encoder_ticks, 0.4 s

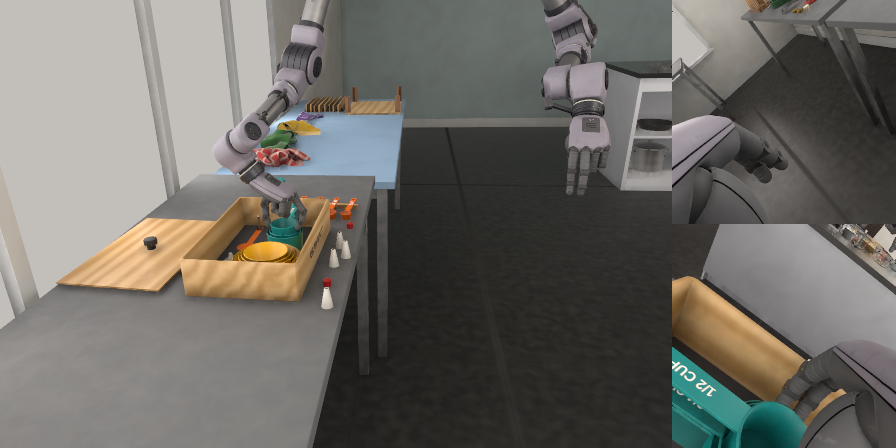R joints 19 9 51 45 -85 -113, 404 -260 80, -2 0 -100, -17 99 1, 61, tips 16 9 124, 24 85 125, 5 85 125, -12 43 56, -28 40 52. L joints -30 31 112 17 -43 16, 331 400 210, 0 0 -100, -100 0 0, 96, tips 15 10 123, 26 -104 125, 5 -104 125, -11 -40 66, -27 -38 59. Torso joints 789. Base. Camera 1503 261 573, -87 -30 -38, -31 95 -4
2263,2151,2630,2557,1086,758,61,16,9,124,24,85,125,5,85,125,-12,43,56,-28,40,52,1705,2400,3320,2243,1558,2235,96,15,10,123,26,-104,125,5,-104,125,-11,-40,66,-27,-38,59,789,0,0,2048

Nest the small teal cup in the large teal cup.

2267,2150,2618,2556,1094,752,46,15,17,124,24,81,125,5,80,124,-12,42,57,-27,40,52,1705,2400,3320,2244,1558,2235,96,15,11,123,25,-104,125,5,-103,125,-11,-40,66,-27,-38,59,789,0,0,2048
